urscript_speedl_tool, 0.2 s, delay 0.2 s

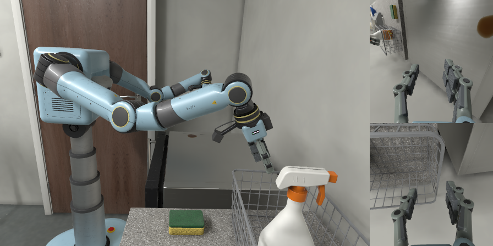R 235 286 581, 46 88 9, -1 -10 99, 54. L 136 287 1230, 3 64 -77, -2 77 64, 47. Camera 1340, 1 30 96, 100 -4 0

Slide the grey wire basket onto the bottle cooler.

speedl(in_tool([0.000, 0.003, 0.003, -0.01, 0.01, 0.00]), a=5) # right
rq_move(123) # right
speedl(in_tool([0.000, 0.000, 0.000, 0.00, 0.00, 0.00]), a=5) # left
rq_move(141) # left
